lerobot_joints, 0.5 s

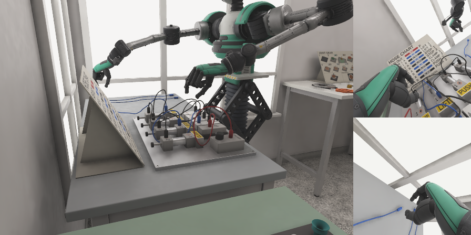R joints 86 -2 -103 32 -128 64 -125, 702 -90 143, 3 -32 -95, 98 -18 9, 14, tips 15 26 125, 15 68 126, 6 43 74, -10 40 66, -22 38 59. L joints 64 114 -89 126 44 0 46, 399 407 188, 41 -16 -90, -89 11 -43, 15, tips 15 -26 124, 15 -68 125, 6 -44 74, -10 -40 66, -21 -39 59. Torso joints 349. Base. Camera 698 1173 365, -28 -91 -31, -95 30 0
{"right_j1.pos": 86.2, "right_j2.pos": -2.4, "right_j3.pos": -103.5, "right_j4.pos": 32.0, "right_j5.pos": -127.8, "right_j6.pos": 63.9, "right_j7.pos": -124.6, "right_grip.pos": 15, "right_thumb_x.pos": 15.1, "right_thumb_y.pos": 26.3, "right_thumb_z.pos": 124.5, "right_index_x.pos": 15.0, "right_index_y.pos": 68.0, "right_index_z.pos": 126.0, "right_middle_x.pos": 6.2, "right_middle_y.pos": 43.4, "right_middle_z.pos": 74.1, "right_ring_x.pos": -9.9, "right_ring_y.pos": 39.9, "right_ring_z.pos": 66.0, "right_little_x.pos": -21.6, "right_little_y.pos": 38.5, "right_little_z.pos": 59.1, "left_j1.pos": 64.0, "left_j2.pos": 114.4, "left_j3.pos": -89.4, "left_j4.pos": 125.7, "left_j5.pos": 44.5, "left_j6.pos": -0.2, "left_j7.pos": 46.4, "left_grip.pos": 15, "left_thumb_x.pos": 14.8, "left_thumb_y.pos": -26.1, "left_thumb_z.pos": 124.2, "left_index_x.pos": 14.9, "left_index_y.pos": -67.8, "left_index_z.pos": 124.9, "left_middle_x.pos": 6.4, "left_middle_y.pos": -43.6, "left_middle_z.pos": 73.8, "left_ring_x.pos": -9.8, "left_ring_y.pos": -40.0, "left_ring_z.pos": 65.8, "left_little_x.pos": -21.3, "left_little_y.pos": -39.4, "left_little_z.pos": 59.3, "t1.pos": 349.4, "forward.pos": 0.0, "left.pos": 0.0, "turn_left.pos": 0.0}

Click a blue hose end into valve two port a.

{"right_j1.pos": 84.8, "right_j2.pos": 7.3, "right_j3.pos": -113.9, "right_j4.pos": 44.0, "right_j5.pos": -138.1, "right_j6.pos": 48.2, "right_j7.pos": -140.2, "right_grip.pos": 15, "right_thumb_x.pos": 15.1, "right_thumb_y.pos": 26.1, "right_thumb_z.pos": 124.5, "right_index_x.pos": 14.8, "right_index_y.pos": 67.6, "right_index_z.pos": 125.9, "right_middle_x.pos": 6.1, "right_middle_y.pos": 43.6, "right_middle_z.pos": 74.3, "right_ring_x.pos": -9.9, "right_ring_y.pos": 40.6, "right_ring_z.pos": 65.7, "right_little_x.pos": -21.4, "right_little_y.pos": 38.5, "right_little_z.pos": 59.1, "left_j1.pos": 76.1, "left_j2.pos": 119.8, "left_j3.pos": -103.1, "left_j4.pos": 125.5, "left_j5.pos": 42.6, "left_j6.pos": 6.4, "left_j7.pos": 41.9, "left_grip.pos": 15, "left_thumb_x.pos": 14.8, "left_thumb_y.pos": -26.2, "left_thumb_z.pos": 124.2, "left_index_x.pos": 14.8, "left_index_y.pos": -67.2, "left_index_z.pos": 124.8, "left_middle_x.pos": 6.3, "left_middle_y.pos": -43.8, "left_middle_z.pos": 74.1, "left_ring_x.pos": -9.8, "left_ring_y.pos": -40.1, "left_ring_z.pos": 65.9, "left_little_x.pos": -21.1, "left_little_y.pos": -39.4, "left_little_z.pos": 59.3, "t1.pos": 350.0, "forward.pos": 0.0, "left.pos": -0.1, "turn_left.pos": 0.0}
